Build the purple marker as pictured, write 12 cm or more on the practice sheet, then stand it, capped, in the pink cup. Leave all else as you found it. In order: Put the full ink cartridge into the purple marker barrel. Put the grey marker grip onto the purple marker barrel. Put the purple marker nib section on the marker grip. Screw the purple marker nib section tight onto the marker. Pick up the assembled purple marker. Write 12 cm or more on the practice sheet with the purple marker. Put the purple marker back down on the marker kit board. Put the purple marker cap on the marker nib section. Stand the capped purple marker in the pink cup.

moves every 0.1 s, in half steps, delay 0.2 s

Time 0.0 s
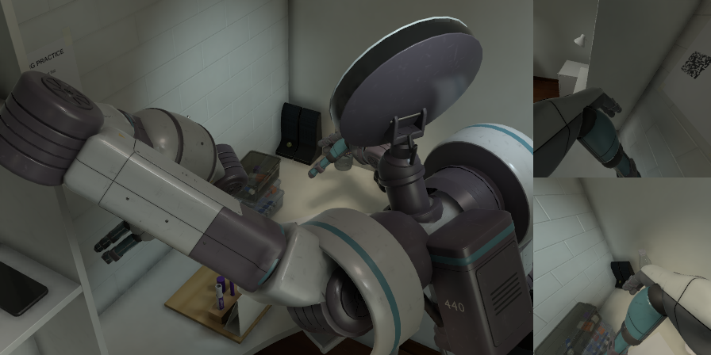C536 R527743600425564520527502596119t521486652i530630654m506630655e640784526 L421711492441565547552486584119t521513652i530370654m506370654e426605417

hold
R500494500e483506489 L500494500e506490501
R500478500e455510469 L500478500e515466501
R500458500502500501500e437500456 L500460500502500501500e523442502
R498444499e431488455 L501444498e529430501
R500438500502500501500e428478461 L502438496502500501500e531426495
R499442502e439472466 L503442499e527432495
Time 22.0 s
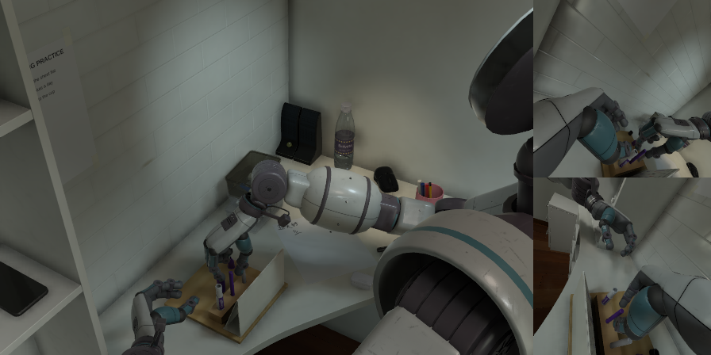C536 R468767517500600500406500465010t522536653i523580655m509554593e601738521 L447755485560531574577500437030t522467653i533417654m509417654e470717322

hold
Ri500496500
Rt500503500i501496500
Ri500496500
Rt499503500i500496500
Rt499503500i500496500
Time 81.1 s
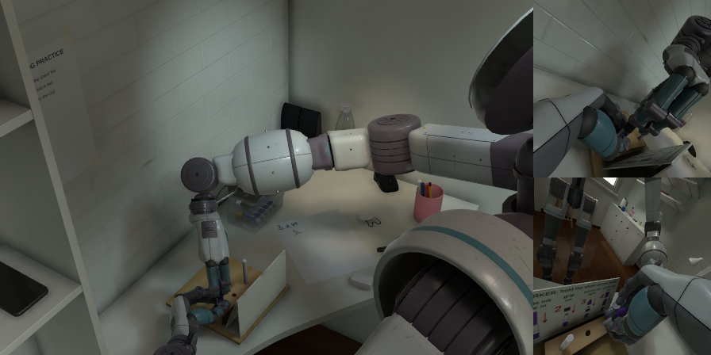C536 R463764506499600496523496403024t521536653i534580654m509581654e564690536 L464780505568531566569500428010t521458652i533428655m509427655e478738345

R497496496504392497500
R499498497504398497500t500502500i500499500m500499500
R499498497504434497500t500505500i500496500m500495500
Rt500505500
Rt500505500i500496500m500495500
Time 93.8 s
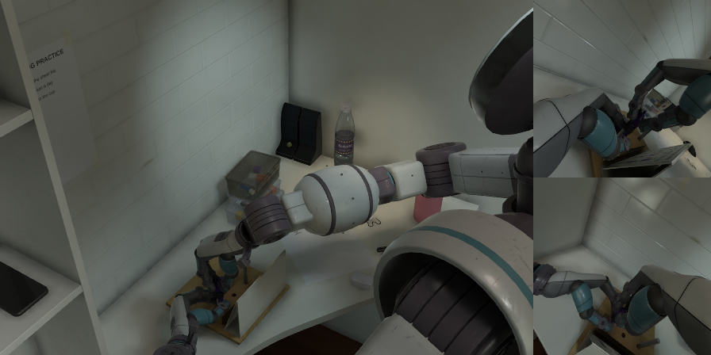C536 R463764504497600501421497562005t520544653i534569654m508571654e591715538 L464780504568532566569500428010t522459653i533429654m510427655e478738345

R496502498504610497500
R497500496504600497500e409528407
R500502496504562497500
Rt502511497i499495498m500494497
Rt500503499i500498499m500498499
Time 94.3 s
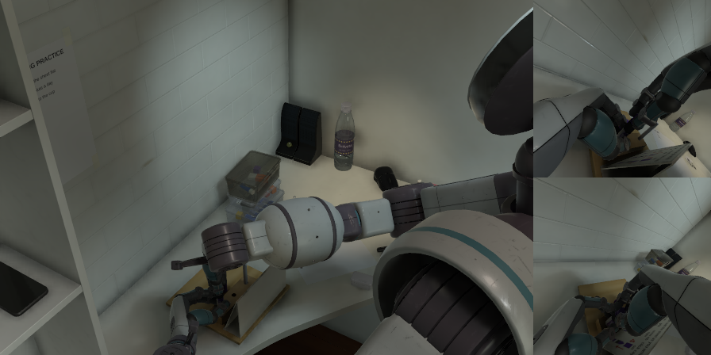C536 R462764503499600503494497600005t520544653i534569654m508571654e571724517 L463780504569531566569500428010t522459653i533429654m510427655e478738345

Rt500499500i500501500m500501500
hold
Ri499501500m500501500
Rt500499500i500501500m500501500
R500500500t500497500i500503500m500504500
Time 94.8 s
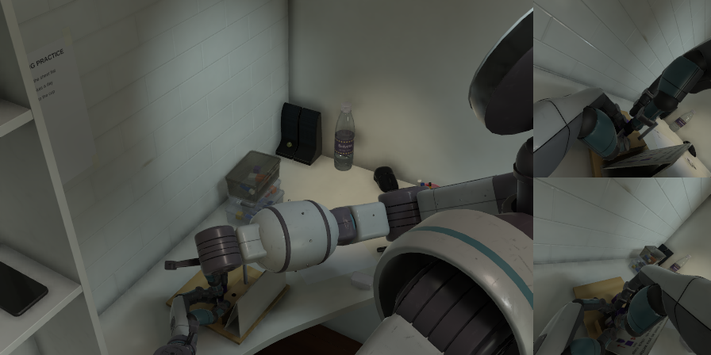C536 R462764504500600504495496600009t520542653i534570655m508572654e570724517 L464780504568531566569501428010t522459653i533429654m510427655e478738345

Rt501492500i500510500m500509500
Rt501493500i500512499m501510500 Lt501484495i499509497
Rt501497500i500508499m501505500
Ri500502500
Rm500498500
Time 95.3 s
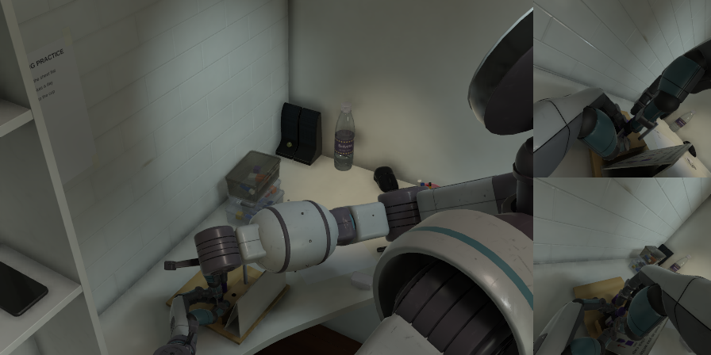C536 R462764504500600504495496600026t521535653i534581654m509581654e570724517 L464780504568531566569501428010t522459653i533429654m510427655e478738345

hold
R502500501i500499500
R502500501500490500500
R502500501500454500500
R503500504500416500500e570470581
R505498504499396502500
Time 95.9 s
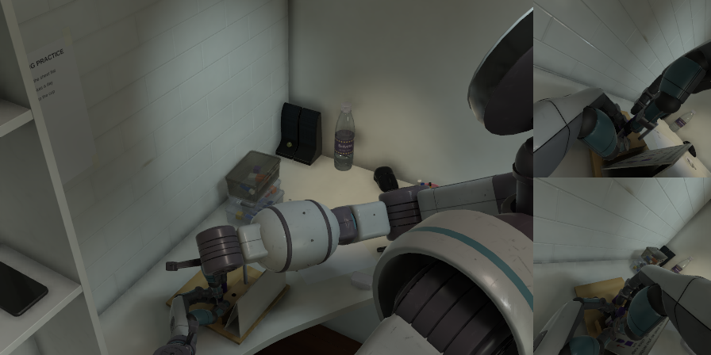C536 R462764503500600504489496599024t521536653i534581654m509580654e571724518 L464780504568531566569500428010t522459653i533429654m510427655e478738345

R505498504497392501500e591452591
R504500502497392501500
R502498501497394501500e573440573
R502498501495400502500
R500496504495408502500
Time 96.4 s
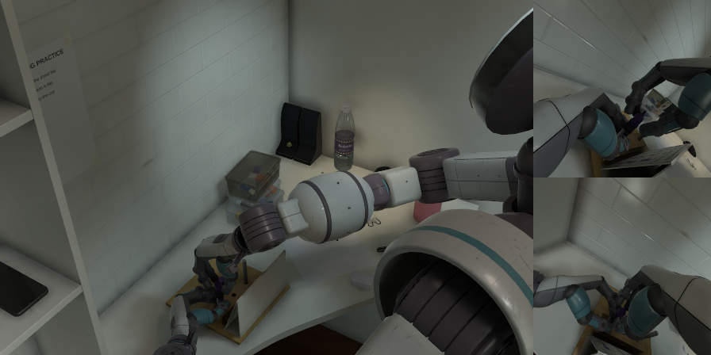C536 R463764504498600504414496550024t521536653i534581654m509580654e590714538 L464780504568532566569500428010t521459653i533429654m510427655e478738345

R500498504495418502500e516436541
R498498504496428500500
R498498504497436501500
R499498502497438501500e480454513
R499498502496438500500
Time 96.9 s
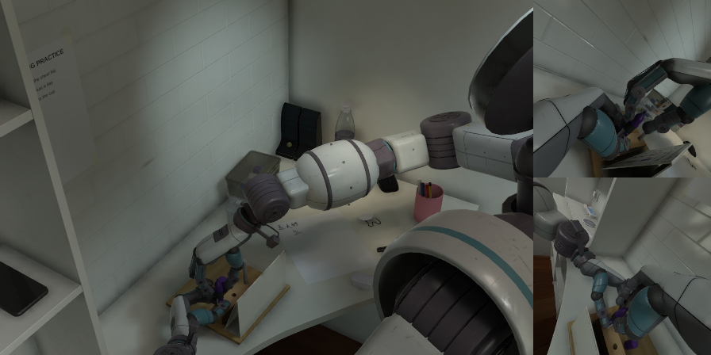C536 R463764504497600501404497472024t521536653i534581654m509580654e596695551 L464780504568531566569500428010t521459653i533429654m510427655e478738345

R498496504496438500500e468482493
R499500502498438499500
R497498501498432499500e458532468
R498500499498424499500
R498502499498416499500
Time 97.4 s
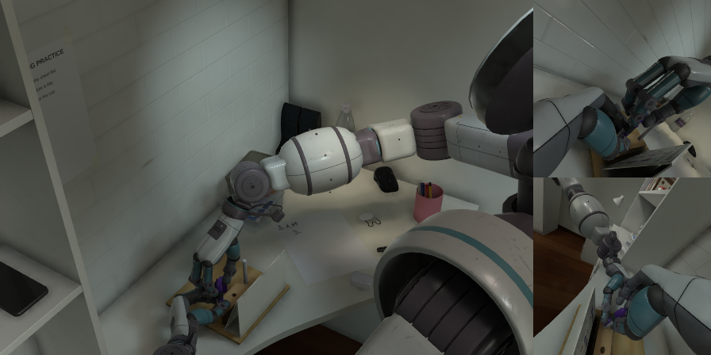C536 R463764505497600498435497424024t521536653i534581654m509580654e588693548 L464780504568531566569500428010t521459653i533429654m510427655e478738345

R495496502500406500500
R496500498501396498500
R497500496502392496500
R497500496502392496500e374460416
R496498498502392496500
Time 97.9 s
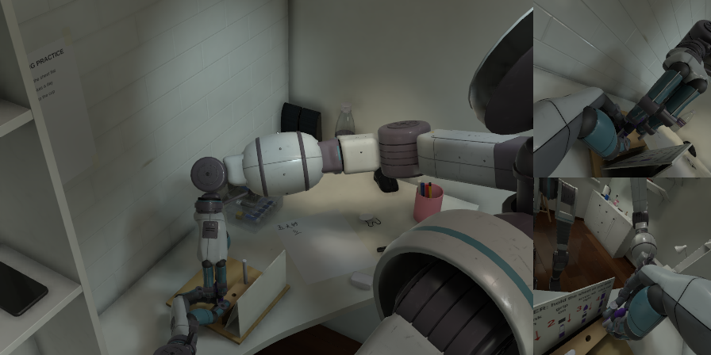C536 R463764505498600496506496400024t521536653i534581654m509580654e570695538 L464780505568532566569500428010t522459653i533429654m510427655e478738345

R496496498504392497500
R497498496504392497500e417462424
R499498497504402497500t500501500i500499500m500499500
R500496500504438497500t500504500i500496500m500496500
hold
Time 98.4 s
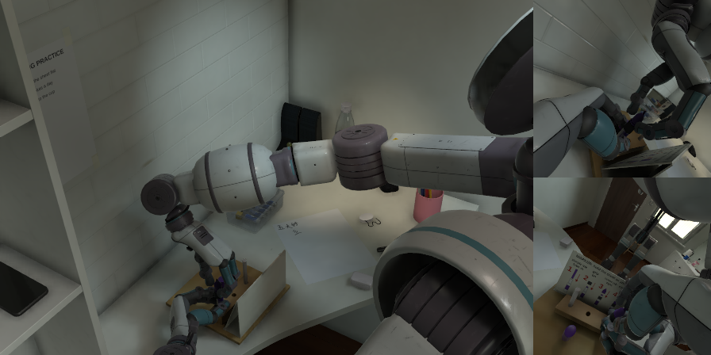C536 R462764504502600497585497448024t521536653i534581654m509580654e544686518 L464780504569531566569500428010t522459653i533429654m510427655e478738345

Rt500504500i500496500m500496500
Rt500503500i500496500m500496500
Rt500503500i500496500m500496500
Rt500503500i500496500m500496500
Rt500498500i500496500m500496500
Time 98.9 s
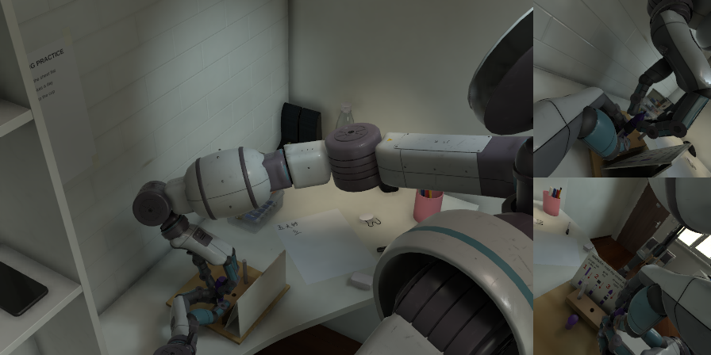C536 R463764504503600498593496464014t521540653i534575654m509574654e540684514 L464780504568532566569500428010t521459653i533429654m510427655e478738345

Ri500496500m500496500
R500502500i500495500m500495500
Ri500495500m500501500
Rt500505499i499499499m500499499
Rt501512497i499497498m500497498
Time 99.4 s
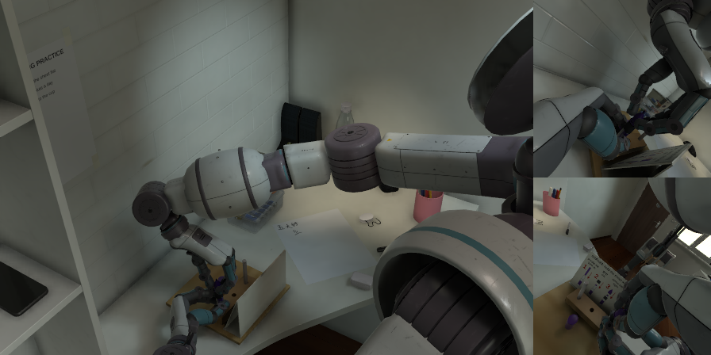C536 R462764504503600499593496464010t521538653i534569655m509568655e540684514 L463780504568532566569500428010t521459653i533429654m510427655e478738345

Rt501514497i498496498m500495498
Rt501510497i499496498
Rt501510497i499494498m499495498
Ri499494498
Rt501510497
hold
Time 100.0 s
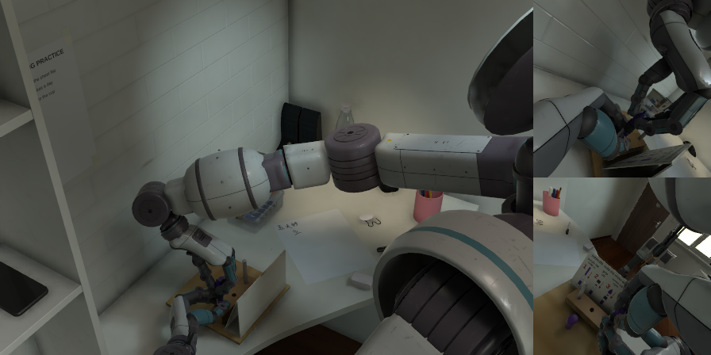C536 R462764504503600499593496464007t522542652i534570654m508569654e539684514 L464780504568531566569500428010t521459653i533429654m510427655e478738345

R500500500500510500500t501514496i498492497m500493497 Lt502481494i499510497m499510496
R500500500500548500500t501516496i498491497m500492497e519508520 Lt502478493i498511496m498511495
R501500503500586500500t501516495 Lt502478492m498512495
R502500505500604500500t502518495i498490497m499491496
R504500506497608501500t503520493i498489496m499490495e590536579
R505500504497608501500t503522492m499489494
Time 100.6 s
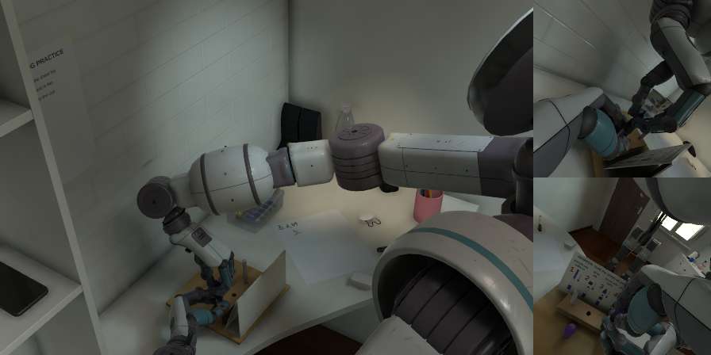C536 R462764504503600499577497437006t521542653i534569654m509568654e543686518 L463780504569531566569501428010t521458653i533429654m508427655e478738345

R503500504499608502500i497489495e619536584
R502500501498608504500
R502500501498606504500e625526572
R504498500496598503500
R504498500496588503500
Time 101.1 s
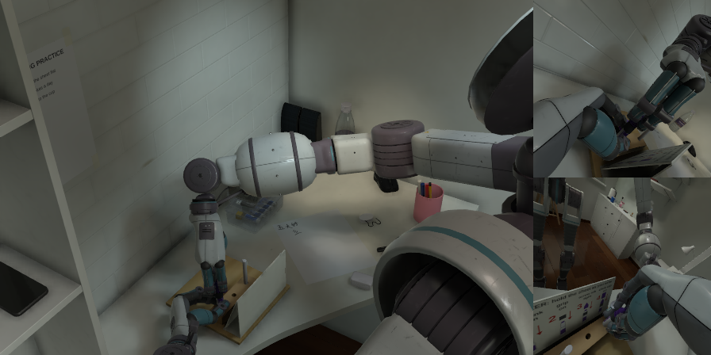C536 R462764505501600498491498400004t520543652i534569654m508568654e569695538 L464780504568531566569501428009t521458652i533429655m508427655e478738345

R503500499498580504500e577496538
R501500498500572504500
R501500498501568503500e550500520
R504500497499566502500
R503500499499566502500
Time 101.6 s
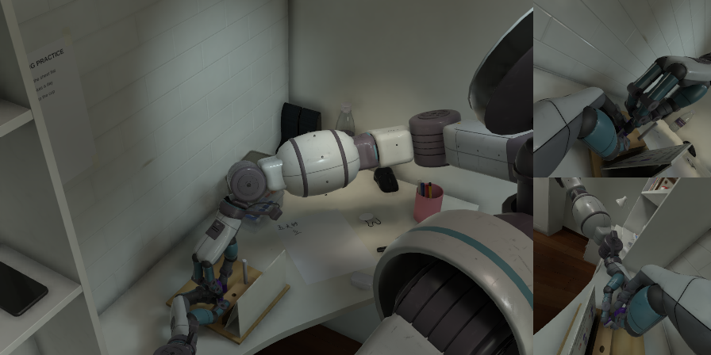C536 R463764505498600499424498435004t520544652i534569654m508568654e591695549 L464780505568531566569501428009t521458652i533429655m508427655e478738345

R501500498501564503500
R501500498501566503500
R502500496502574501500
R501500498502582501500t504520493i497487495
R499500497502590501500
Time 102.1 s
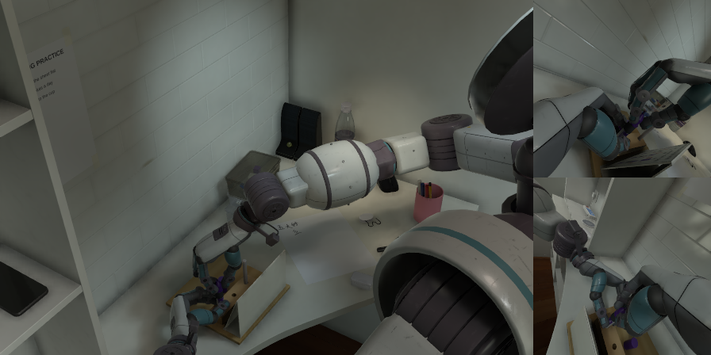C536 R463764505497600499401497489004t520544652i534569654m508568654e598700549 L464780504569532566569501428009t521458652i533429655m508427655e478738345

R497500496502598501500e454564440
R497500496503606499500
R499500497503608499500e417550420
R500500496504610497500
R500500496504610497500t508520493m499488494e402536404
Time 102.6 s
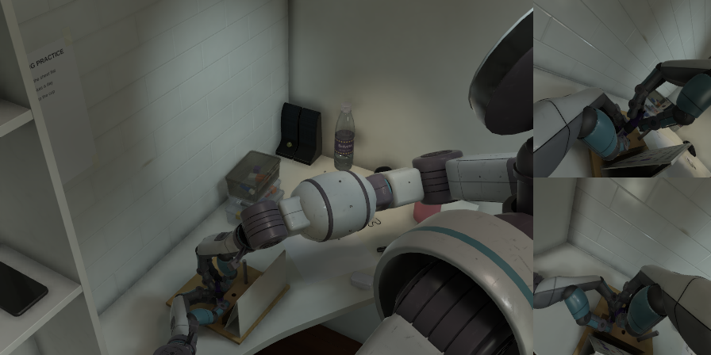C536 R463764505497600501432498573004t518544652i534568654m508569654e586719532 L464780504569532566569501428009t521458652i533429655m508427655e478738345

R501502494504590497500 Lt503480493i498513495m500513494
R500500496505548498500t511520493i497490496m499486493
R501500498504516497500
Rt514520494m500485493
hold
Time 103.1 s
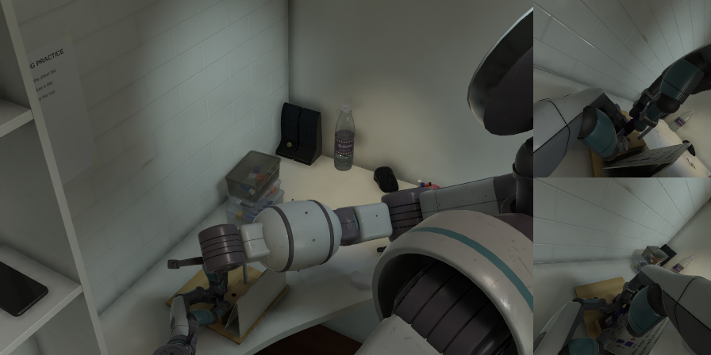C536 R463764504499600503494497600003t515545651i534566653m508570654e572725517 L464780504569531565569501427010t520458652i533429655m510426656e478738345

Rt514517495i498492497m500488495 Lt502488497i499507498m499508497
R498498499t514515495i498493497 Lt500499500i500501500m500501500
Rt514514496m499489495 Lt500501500i500499500m500499500
R500498500t512513496i497493497
Rt506513496m499493496 Lt500501499i500499499m500500499
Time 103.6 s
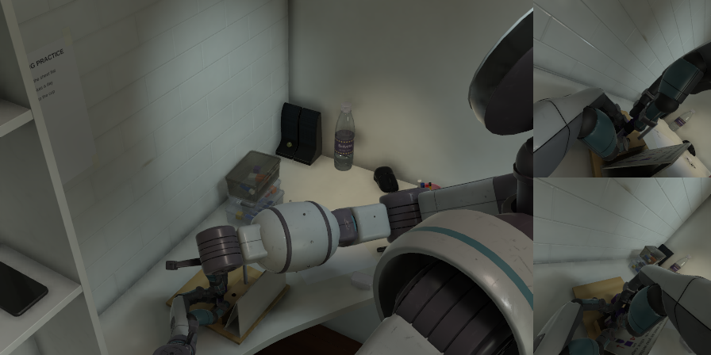C536 R463764504500600504495496600004t520544652i535569654m509569654e571725516 L464780504569532565569500427012t520459652i534428655m510425656e478738345

Rt501512496m499497498 Lt500501500i500499500m500499500
Rt500510497i498490496m500499499 Lt500504500i500495500m500496500
Rt499507498i498491497m500501500 Lt501508501i500490500m500492499
Lt501508501i500492500
Lt501504501m499496499
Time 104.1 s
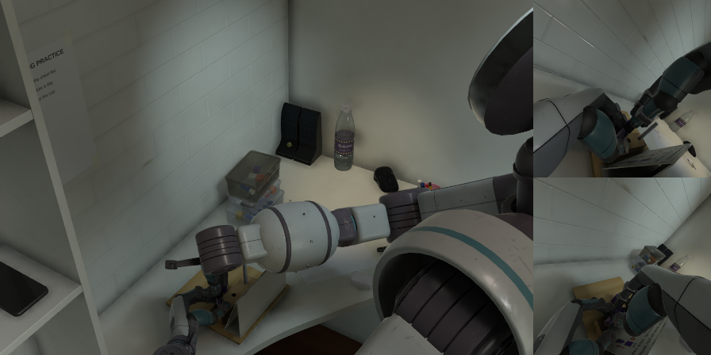C536 R463764504500600504495496600004t526543653i534571655m508564652e571725516 L464780504568531566569500428016t520461652i534425655m510424656e478738345

Rt500507498 Lt501500501
Rt500506499i498492498 Lt501498500
Rt500502499i499497499
Rt501500500i500501500m500501500
hold
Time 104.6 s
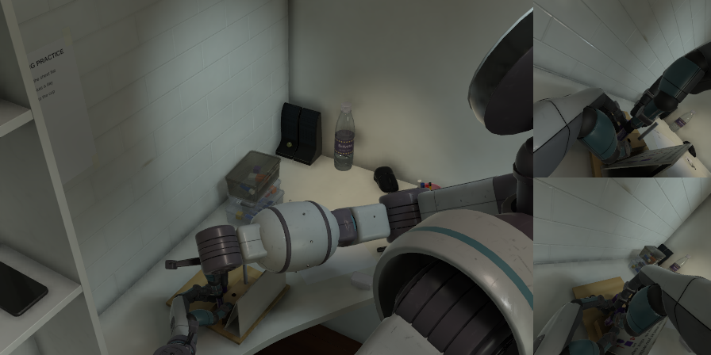C536 R463764504500600504495496600006t524542653i534571655m508566653e571725516 L464780504568531566569500428029t521467653i534418655m509417655e478738345

Rt500499500i500501500m500501500
Rt500499500m500502500
Rt500497500i500502500m500503500
Rt499494500i500507499m500509500
Rt498495500i499508499m501513501
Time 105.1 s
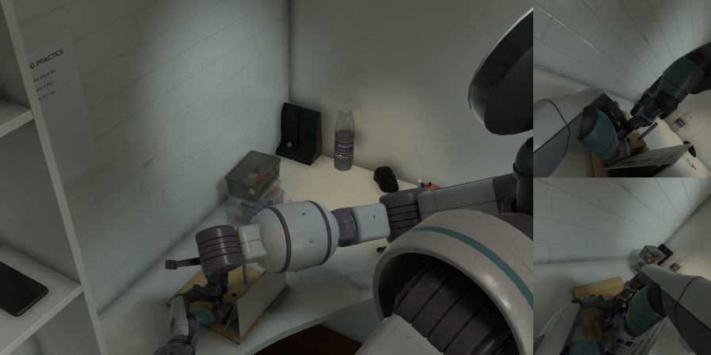C536 R463764504500600504495496600009t524541653i534573655m508567653e571725516 L464780504568531566569500428028t521466653i534418655m509417655e478738345

Rt498497500i499505499m501510501
Rt498502500i500499500m501501501
Rt498506500i500496500
Rt499505500m500496500
Rt500504500i500496500m500495500
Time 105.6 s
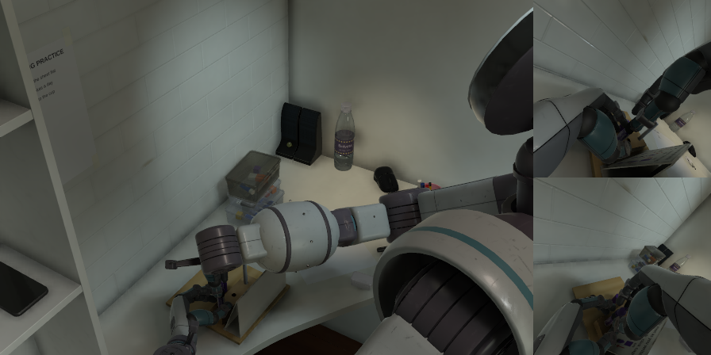C536 R463764504500600504495496600021t522537653i534579654m509578654e571725516 L464780504568531566569500428028t521466653i534418655m509417655e478738345

Rt500504500i500496500
Ri500496500m500496500
Rt500499500i500495500m499500500
Ri500496500
Ri500495500m500501500
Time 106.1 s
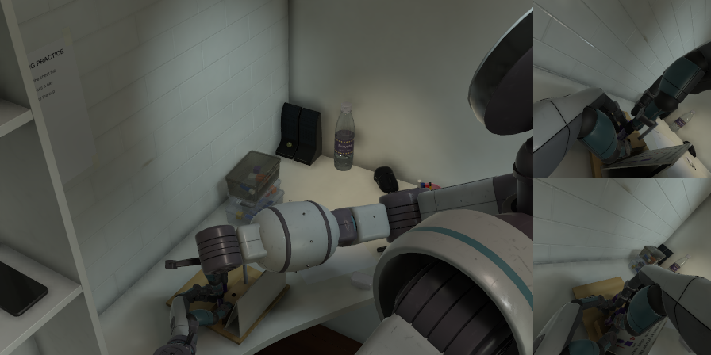C536 R463764504500600504495496600011t522542653i534573654m509573655e571725516 L464780504568531566569500428028t521466653i534418655m509417655e478738345

Ri500495500
Rt500504499i500499499m500498499
Rt501508498i499499499m500497499
hold
Ri499498499m500497499
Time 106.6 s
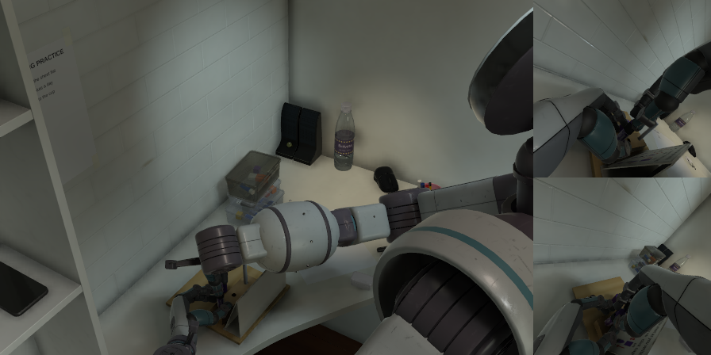C536 R463764504500600504495496600010t521540653i534568655m509574654e571725516 L464780504568531566569500428028t521466653i534418655m509417655e478738345

Rt501507499i499496499m500496499
Rt501508498i499495498m500496498
hold
L498500499t500502500i500499500m500499500
Ri499496499 L486490487t500504500i500496500m500496500
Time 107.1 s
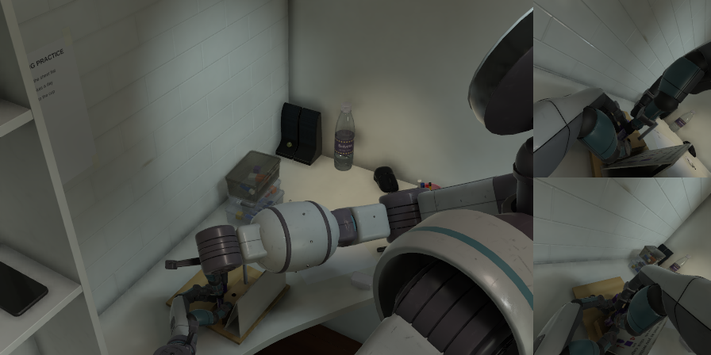C536 R463764504500600504495496600007t522543653i533569654m509573654e571725516 L464780504568531566569500428028t521466653i534418655m509417655e478738345

R500498500 L471478473m500497500e485478477
R500484500 L462468464
R500466500e491478514 L463462462
R498450499e481436544 L467444466501500498500
R500440500e473402565 L469420472504498497500
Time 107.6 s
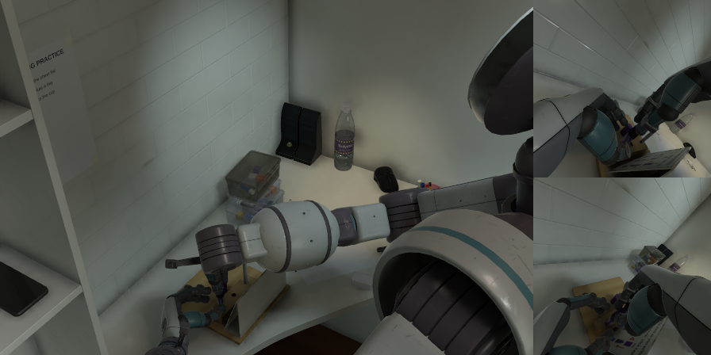C536 R463762504500600504495496600007t522543653i533569655m509573654e570724518 L458775499568532566569500428035t521470653i534414655m509414655e475733339

R506432514494498504500t501509497m499495498e493398574 L484418488513494491500
R514428527484496510500t501510497i499495498e522414578 L503430504525488481500
R521436544471496519500t501512497i499494498m499494498e561432585 L522448519533484474500
R528452556461494526500e594458586 L528460529535482473500
R533464565457492528500i499494498m500494498e619490571 L533466534538480472500
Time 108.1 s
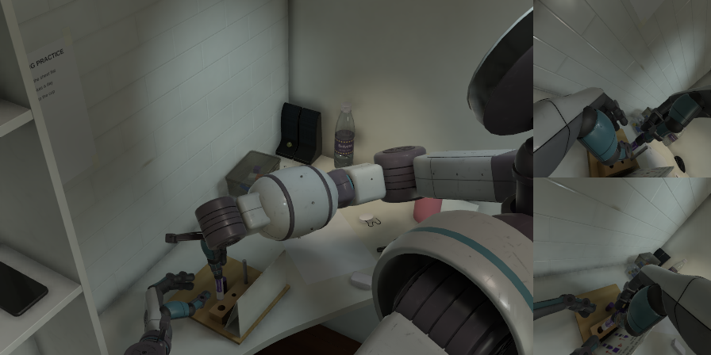C536 R464746507494600498493502600007t522544653i533569654m508572654e573701537 L453756495566517573574502432036t521470653i534414655m509414655e480735334

R533470565455492529500i499493497e626516552 L532470535539480470500
R531470564456492532500e625530536 L530470535539480470500
R529474563456492532500e620544518 L531472533536480471500
R531478564457492530500 L524480525527486480500
R531476564458494531500 L511490514514494489500
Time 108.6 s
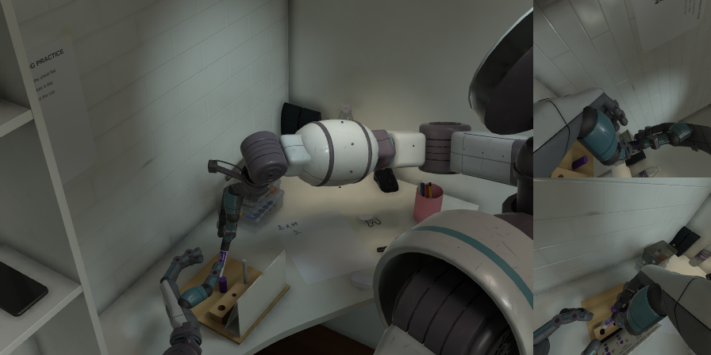C536 R470737520474590464483533593006t522544653i534569654m509572654e597702548 L459746503554480582584503445036t521470653i534414655m509414655e506756346

R529478563457494533500 L510492520504498495500e526512528
R526480561457492533500 L521486539e520512536
R528478562457492533500 L524484538
R529480563458494531500 L513494520
R522486546469496523500
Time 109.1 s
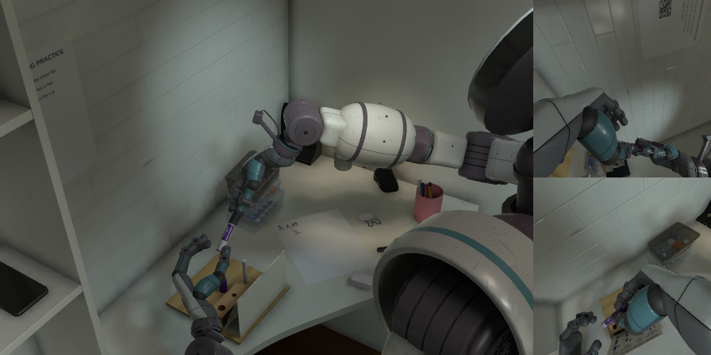C536 R476730534457560432465558574006t522544653i534568654m509572654e622710549 L464740510546466582587501451036t521470653i534414655m509414655e522764358

R509494522
R498498504496500505500
L498500499
hold
hold
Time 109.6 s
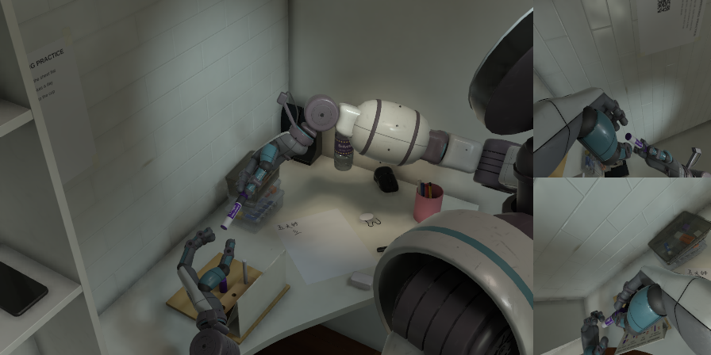C536 R480725542452537420452565559006t522544653i534568654m509572654e630715547 L465740512546466582587501451036t521470653i534414655m509414655e523765360

hold
hold
hold
Rt500512496i498495498m500493497
hold
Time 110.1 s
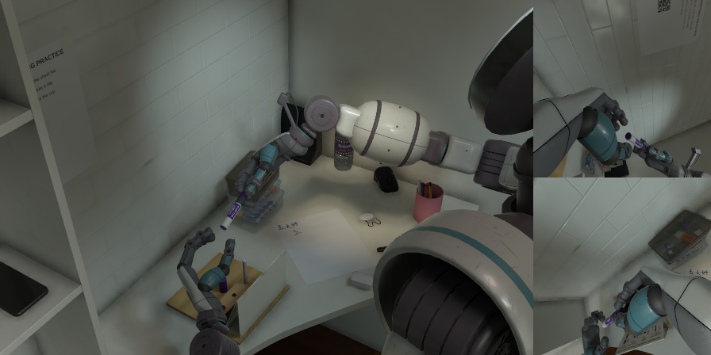C536 R480725542452537420452565559006t522544653i534568654m509572654e630715547 L466740513546466582587501451036t521470653i534414655m509414655e522765360

R502496501 L501496503
R500484500 L502482505
R500474500 L502468510502502501500
R501468498 L502462510
R500470500 L502462510502502501500
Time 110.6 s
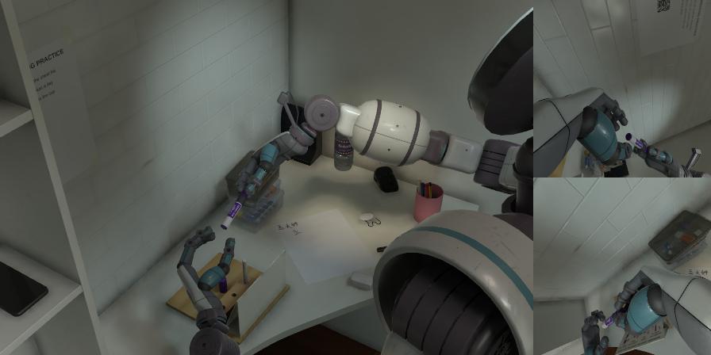C536 R480723542452537420452565559006t521544653i533569654m509572654e630714548 L466737513546466582587501451036t521470653i534414655m509414655e521764360

R500468500t500509498i499496499m500495498 L504462511
R500472500t500507498i500496499 L506464516500502500500
R500484500 L515472529500502500500
L523476540
Rt500508497i499497499 L529480545
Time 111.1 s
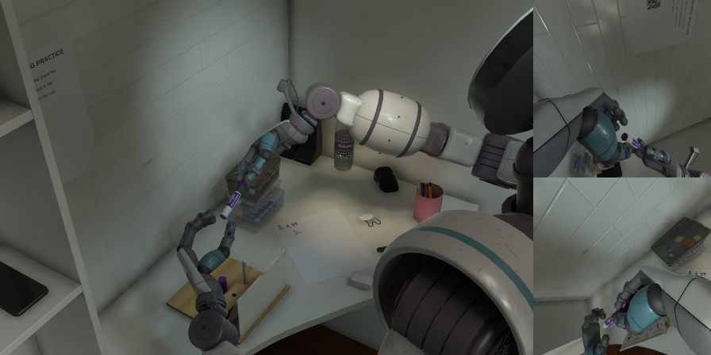C536 R480716542452537420453565559007t521543653i533569654m509572654e630712549 L467728516548465580586502449036t521470653i534414655m509414655e515763360

L526478546
L527480544
L525482541
L521486535
L516488526
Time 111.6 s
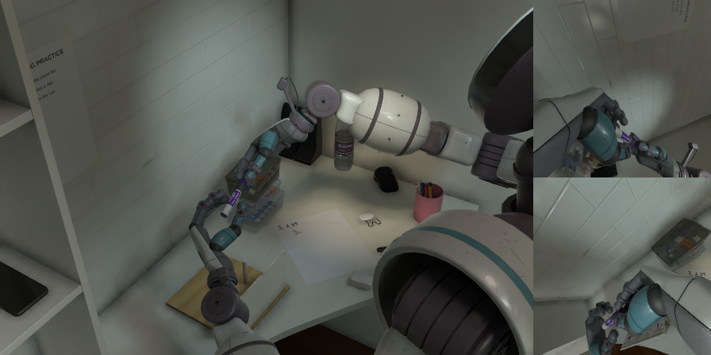C536 R480716542452537420452565559007t521543653i534569654m509572654e629712549 L474722529548465580586502449036t521470653i534414655m509414655e512763370

L509494513
L503498504
hold
Lt500497500i500503500m500503500
Lt500494500i500506500m500505500
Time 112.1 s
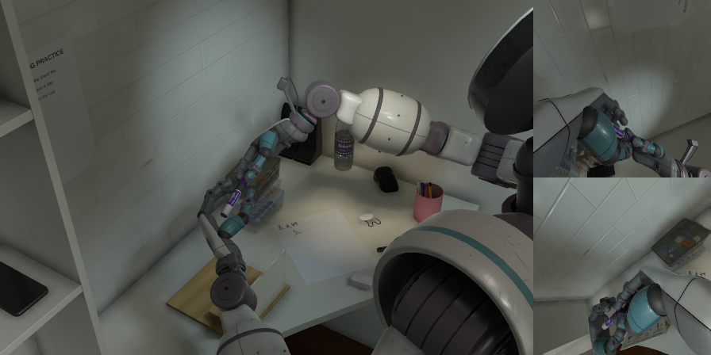C536 R480716542452537420452565559007t521543653i534569654m509572654e629712549 L477720533548465580586502449036t521470653i534414655m509414655e511763373

Lm500505500
Lt500496500i500506500m500505500
Lt500497500i500506500m500505500
Lt500497500i500506500m500505500
Lt500496500i500506500m500505500
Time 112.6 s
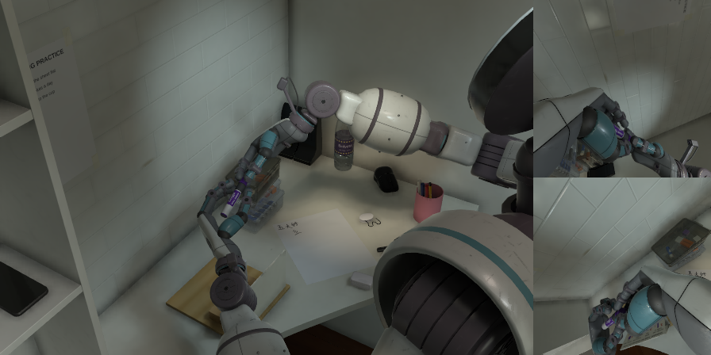C536 R480716542452537420452565559007t521543653i534569654m509572654e629712549 L477720533548465580586502449023t522464653i534421655m509420655e511762372

Lt500496500i500506500m500505500
Lt500496500i500506500m500505500
Lt500499500i500507500m500501500
Lt500501500i500507499
Lt500495498i499502498m500503498
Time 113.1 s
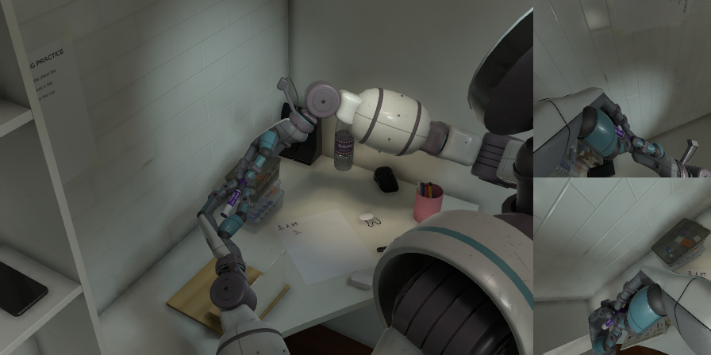C536 R480716542452537420452565559007t521543653i534569654m509572654e629712549 L477720533548465580586502449012t522460653i534429655m509426655e511762372

Lt501489497i499502498m500506497
Li499503498
Rt501508498 Li499505498
hold
Lt500492498
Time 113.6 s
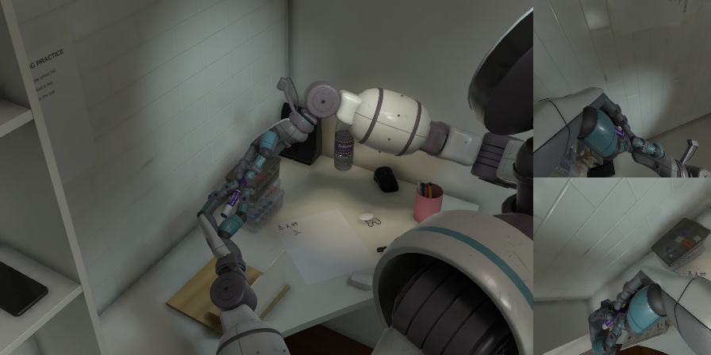C536 R480716542452537420452565559007t521543653i534569654m509572654e629712549 L477720533548465580586502449009t522459653i534432654m509427654e511762373

hold
hold
L500504500t500489497m499506497
L501506503t501484495i498507497m499509496
L501506503t501483495
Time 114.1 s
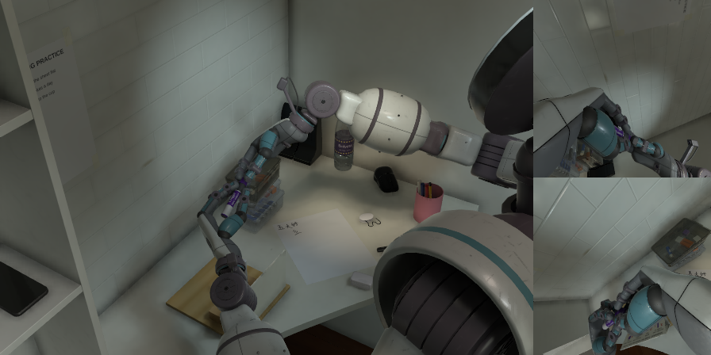C536 R480716542452537420452565559007t521543653i534569654m509572654e629712549 L477720533548465580586502449008t522459653i534433654m509427654e511763373

hold
Rt501510498i499496499m499494497 Lt501482494i498508497m500509496
Rt501511497i499495498m499493497 Lt501480494i498510497m500511496
Rt501512496m499492496 Lt501478492i498511496m499512495
R500498500 Lt500484495i498508497m499509496
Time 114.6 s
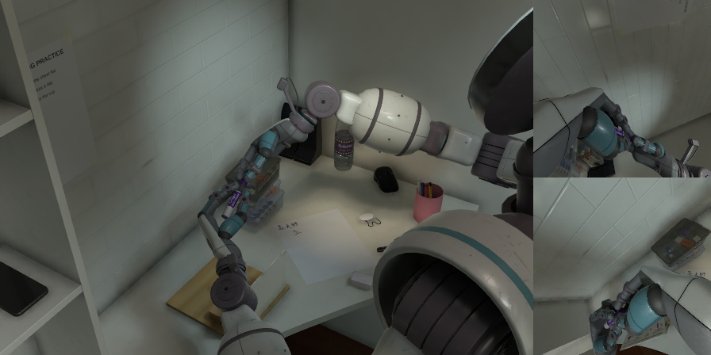C536 R480716542452537420453565559007t522544653i534569654m509572654e629712549 L477721534548465580586502449007t522458653i534432654m509428654e512763373

Rt501509498m500494498 Lt500482494i497508497m499511495
Rt500503500i500499500m500498500 Lt501479493i497509496m500512495
Rt500499500i500501500m500501500 Lt501477491i497511495m499513494
Lm499513494
Rt500499500i500501500m500501500 Lt501480493i498510496m499512494
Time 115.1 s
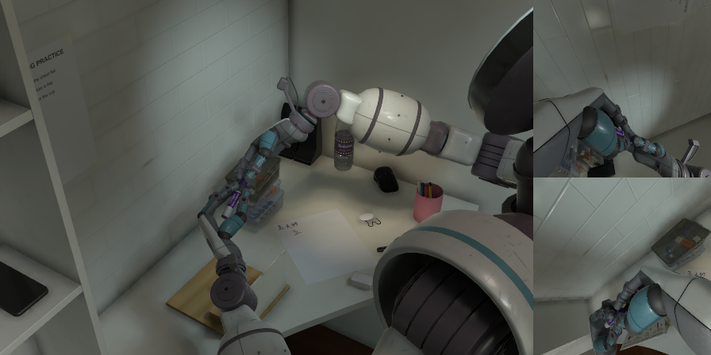C536 R480716542452537420453565559007t521543653i534569654m508573654e629712549 L477721534548465580586502449007t522458653i533433654m509428655e512763373

Rt500499500i500501500m500501500 Lt500485495i499508497m500510495
Rt500497500i500503500m500503500
Rt500494500i500510500m500508500
Rt500491500i499513500m501512500 Li498507497
Rt500491500i500512500m501511500
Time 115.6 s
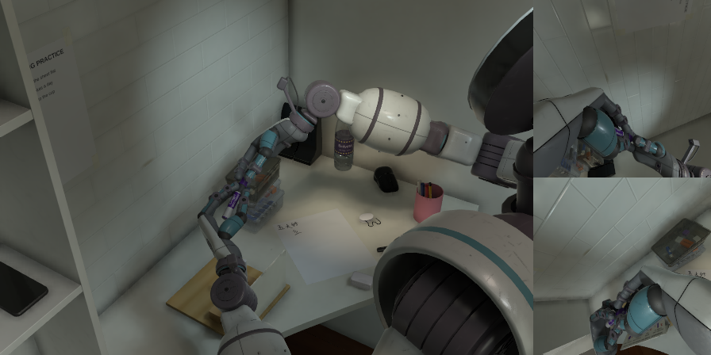C536 R480715542452537420452565559016t521539653i534574654m508577654e629712549 L477721534548465580586502449007t522458653i534433654m509428655e512763373

Ri500506500m500505500
Rm500500501
Rt500499500m500498500
hold
hold
hold
